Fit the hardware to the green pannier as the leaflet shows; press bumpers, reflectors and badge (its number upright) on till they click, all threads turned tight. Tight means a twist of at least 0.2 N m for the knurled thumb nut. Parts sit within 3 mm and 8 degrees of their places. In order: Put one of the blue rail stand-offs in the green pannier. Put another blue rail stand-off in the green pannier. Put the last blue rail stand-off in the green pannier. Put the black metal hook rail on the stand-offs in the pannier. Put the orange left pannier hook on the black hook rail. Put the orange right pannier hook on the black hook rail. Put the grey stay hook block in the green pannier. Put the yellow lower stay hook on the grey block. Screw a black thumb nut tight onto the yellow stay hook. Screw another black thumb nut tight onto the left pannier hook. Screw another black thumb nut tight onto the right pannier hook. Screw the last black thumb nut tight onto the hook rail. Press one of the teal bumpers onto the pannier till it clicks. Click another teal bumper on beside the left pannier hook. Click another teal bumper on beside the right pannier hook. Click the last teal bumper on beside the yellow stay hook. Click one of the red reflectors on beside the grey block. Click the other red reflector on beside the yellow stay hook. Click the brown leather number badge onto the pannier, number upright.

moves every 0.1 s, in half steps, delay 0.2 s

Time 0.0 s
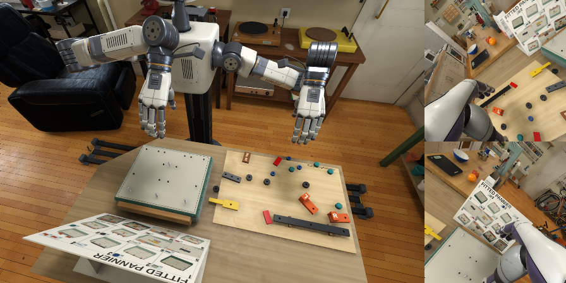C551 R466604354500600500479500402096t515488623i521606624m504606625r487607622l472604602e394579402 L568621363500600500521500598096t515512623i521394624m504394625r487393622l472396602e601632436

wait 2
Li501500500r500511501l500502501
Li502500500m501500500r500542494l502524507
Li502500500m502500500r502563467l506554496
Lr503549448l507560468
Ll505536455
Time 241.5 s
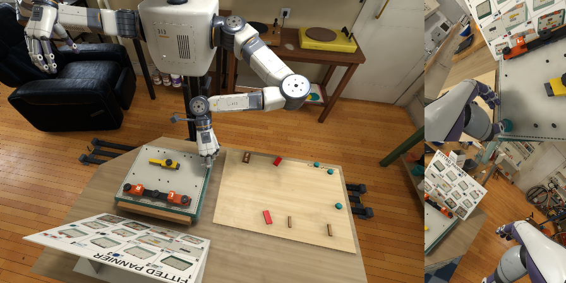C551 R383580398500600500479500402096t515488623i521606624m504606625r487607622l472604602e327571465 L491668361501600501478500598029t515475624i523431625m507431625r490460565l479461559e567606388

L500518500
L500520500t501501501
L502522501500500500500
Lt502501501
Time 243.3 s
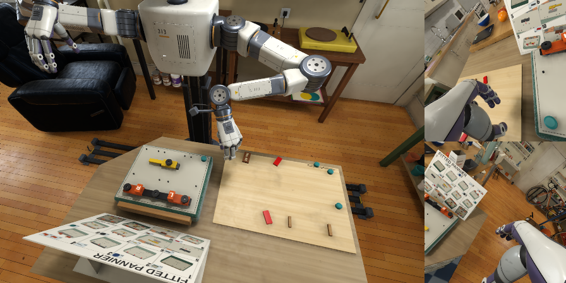C551 R383580399500600500479500402096t515488623i521606624m504606625r487607622l472604602e327571465 L517656363500600500459500591036t516479624i523428625m507428625r490460566l478461559e589595407

L616500508501476498500
L614500505500476500500
L614500505500476500500
L614500505500474500500
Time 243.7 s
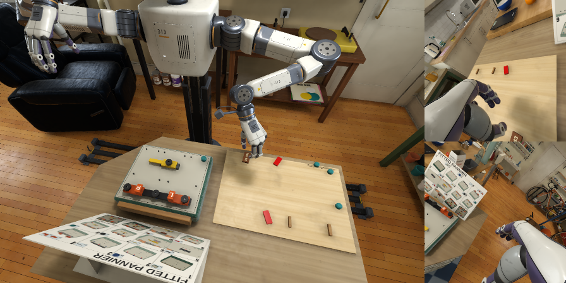C551 R383580399500600500479500402096t515488623i521606624m504606625r487607622l472604602e327571465 L540656364500600501445500583035t515478624i523428625m507428625r490460566l478461559e599590425

L612500507500474500500
L614500507500476500500
L614500507498476499500
L616500506498476499500e508488562
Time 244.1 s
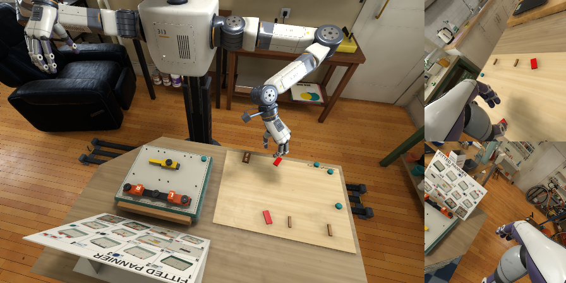C551 R383580399500600500479500402096t515488623i521606624m504606625r487607622l472604602e327571465 L562656365499600501431499573035t515478624i523428625m507428625r490460566l478461559e604585441

L614502505500476500500
L614504505500476500500
L612516507501474498500
L608532506501476498500
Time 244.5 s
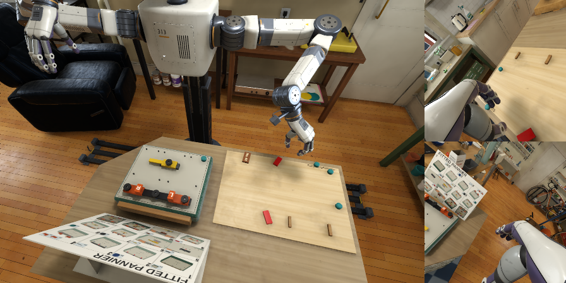C551 R383580399500600500479500402096t515488623i521606624m504606625r487607622l472604602e327571465 L585656367499600500420499561035t515478624i523428625m507428625r490460566l478461559e605582452

L600552506500476500500
L588568504500476500500
L569572504498478499500
L551566503499484498500
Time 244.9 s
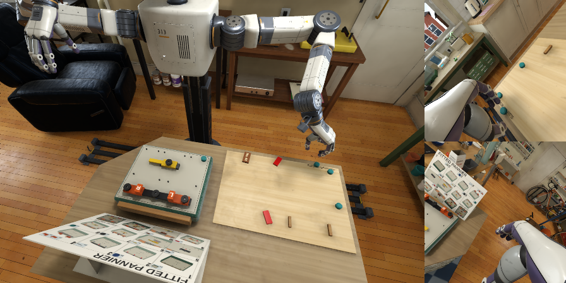C551 R383580399500600500479500402096t515488623i521606624m504606625r487607622l472604602e327571465 L606664368499600501411499546035t515478624i523428625m507428625r490460566l478461559e605582452

L532546502
L514522502
L502506501500498500500
hold
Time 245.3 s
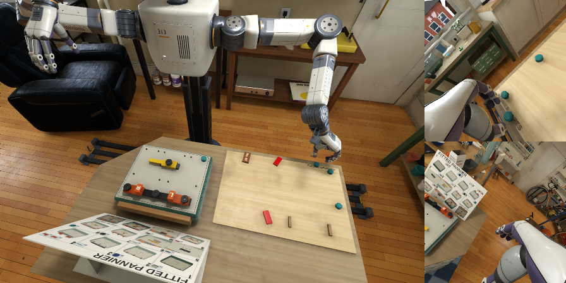C551 R383580398500600500479500402096t515488623i521606624m504606625r487607622l472604602e327571465 L615675368499600500408500538035t515478624i523428625m507428625r490460566l478461559e605583448

hold
L500516500
L498534501
L497548503501500498500
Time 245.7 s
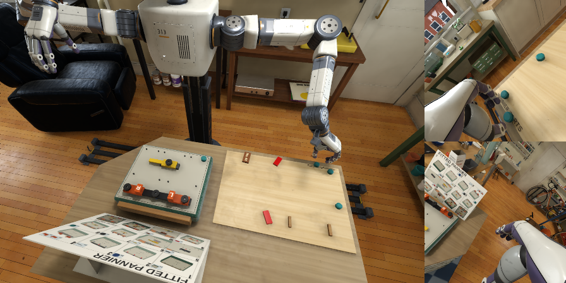C551 R383580399500600500479500402096t515488623i521606624m504606625r487607622l472604602e327571465 L615675368499600500407499537035t515478624i523428625m507428625r490460566l478461559e605583447

L498550501t500499500
L499542502t500495499i500502500m500502500
L498530499t500495500i500504500m500504500
L500516500t500490500i500511500m500511500
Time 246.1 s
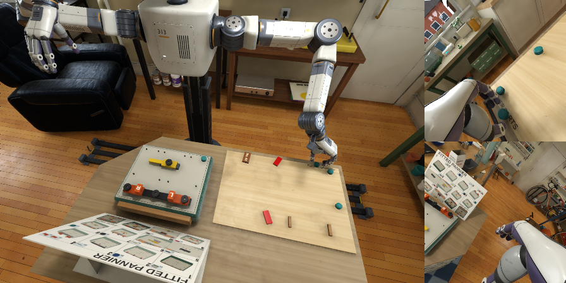C551 R383580399500600500479500402096t515488623i521606624m504606625r487607622l472604602e327571465 L615685369500600500407500537034t515478624i523428625m507428625r490460566l478461559e604586442

Lt500498500i500501500m500501500
Lt501490498i500505499m499504499r500500498l501499498
Lt502484495i499508497m499507497r500500497
Lt502483495i499510498l501500497
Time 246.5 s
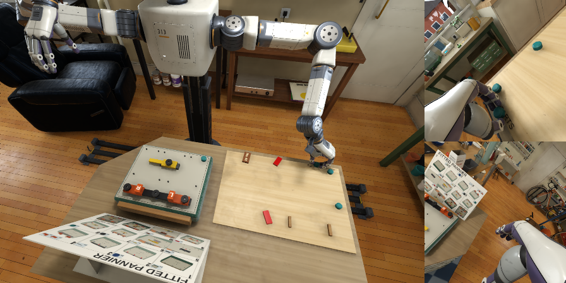C551 R383580399500600500479500402096t515488623i521606624m504606625r487607622l472604602e327571465 L615687369501600500407501537021t515470624i524434625m507434625r490460566l478461559e604586441

L498498499t503487496r500500497l500500498
L498474499t503487496r500500497l500500498
L498448499m500506498r500500497l500500498
L500436500t502486495r500500497l501499498
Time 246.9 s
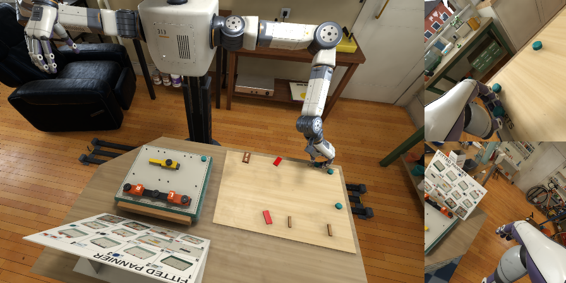C551 R383580399500600500479500402096t515488623i521606624m504606625r487607622l472604602e327571465 L614687369500600500407500537015t515466623i524436625m506437624r490460562l479461556e604586442

L499444502e505492535
L500466500i498509497r500499498l500499498
L501486498
hold
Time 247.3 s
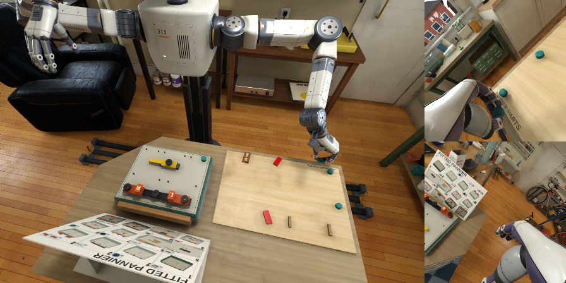C551 R383580399500600500479500402096t515488623i521606624m504606625r487607622l472604602e327571465 L614676369500600500407500537015t515466623i524435625m506437624r491460559l479460554e605584448

Lt501486496r499499498l500499498
hold
L490490499500502500500
L470470494r500498499
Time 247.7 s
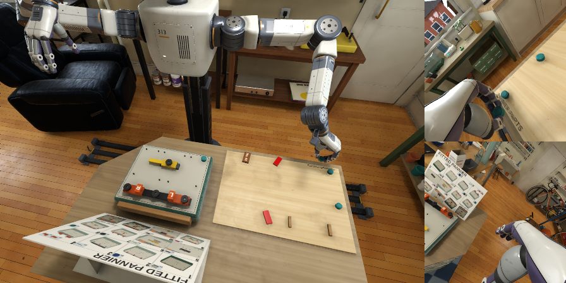C551 R383580398500600500479500402096t515488623i521606624m504606625r487607622l472604602e327571465 L615675368500600500407500537015t515466623i523436625m506437624r490459557l479459552e605584448

L448450486500504500500
L427434481498506499500
L409432478500506500500
L398440477499506502500
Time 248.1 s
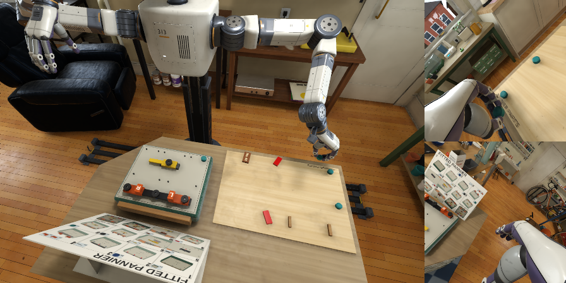C551 R383580399500600500479500402096t515488623i521606624m504606625r487607622l472604602e327571465 L608668367500600500408500539015t514467624i523436625m506437624r490457556l478458551e605583449

L393456474499508502500
L387472472500508500500
L383486471500506500500
L382496471500506500500
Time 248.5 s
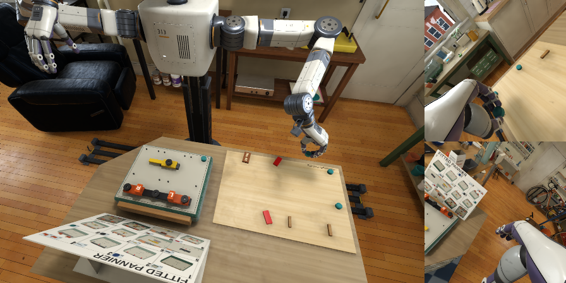C551 R383580399500600500479500402096t515488623i521606624m504606625r487607622l472604602e327571465 L588657362500600499410501543015t514467624i523436625m506437624r490457555l478458551e604585442

L382500471499506502500
L383502473499506502500e467522406
L383500473500506500500e456518400
L383500473500508500500
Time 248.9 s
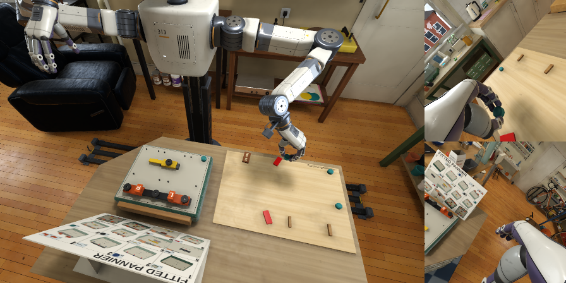C551 R383580399500600500479500402096t515488623i521606624m504606625r487607622l472604602e327571465 L564656357500600499412501547015t514467624i523436625m506437624r490457555l478458551e599590424

L383500473500508500500
L381500473499506502500
L383500471500506500500
L383500473500506500500e420516413
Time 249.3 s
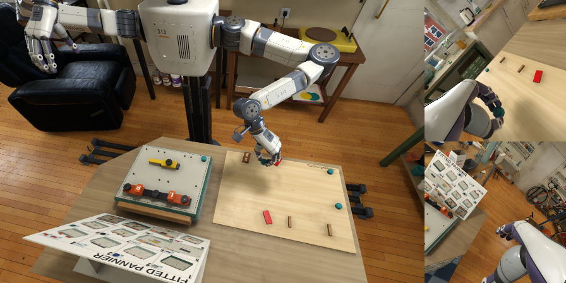C551 R383580399500600500479500402096t515488623i521606624m504606625r487607622l472604602e327571465 L541656352500600498414501551015t514467624i523436625m506437624r490457555l478458551e588594405

L381500473500506500500e412514417
L383500473498506501500e410514427
L381502473498508501500e402510431
L383504473498508501500e399494436
